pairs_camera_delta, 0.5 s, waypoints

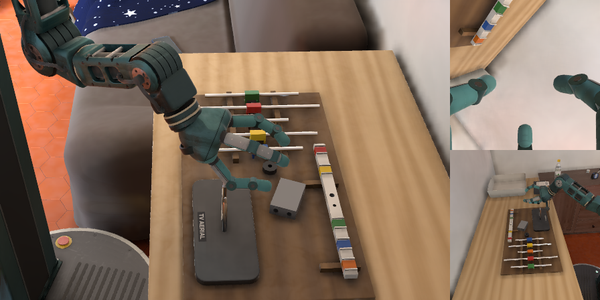R 80 18 1048, 92 38 6, 37 -83 -41, 74, tips 0 -45 153, 39 22 153, -39 23 153. Camera 916, 2 -73 -68

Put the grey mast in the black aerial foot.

position x=+15 y=+15 z=+22 rotation rx=-14.6 ry=-27.5 rz=-15.6 grip=+1 thumb thumb_x=+0 thumb_y=+0 thumb_z=+0 index index_x=+0 index_y=+1 index_z=+0 middle middle_x=+0 middle_y=+1 middle_z=+0
